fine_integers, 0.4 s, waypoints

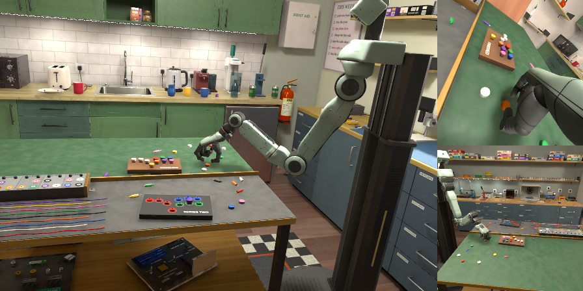R 641 -179 19, 0 0 -100, 97 -24 0, 18, tips 22 30 129, 23 82 130, 8 53 89, -14 49 79. Base. Camera 613 1391 630, -1 -95 -31, -100 -1 7
64137,-17901,1922,-24719,-19351,-11,1773,2221,3048,12890,2281,8184,13016,833,5279,8909,-1364,4858,7945,0,0,0

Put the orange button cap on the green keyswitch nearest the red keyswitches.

64160,-17884,531,-24728,-19359,-10,1778,2218,3058,12880,2266,8151,13008,834,5264,8882,-1363,4872,7901,1,0,1
